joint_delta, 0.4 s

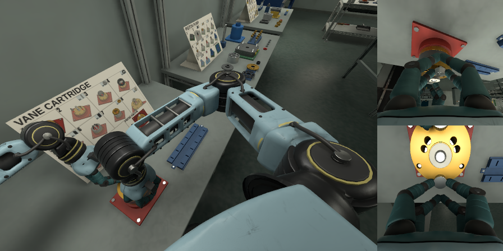R joints 81 25 -89 126 -98 92 -13, 298 -22 114, 0 0 -100, 42 -91 0, 17, tips 18 -16 130, 19 17 130, -19 6 130, -19 -4 131. L joints 77 34 -86 96 -74 80 15, 408 36 104, -33 -34 -88, 72 -69 0, 0, tips 19 5 130, 19 -5 131, -19 -17 131, -19 17 130. Torso joints 678. Base. Camera 118 -45 574, 53 -38 -76, -58 -81 0

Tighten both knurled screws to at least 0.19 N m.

R496490503496498506608485t501523489i501464477m500467475r500534473 L505454499448511550400500t500478486i500534473m500537477r500463477 B500500500
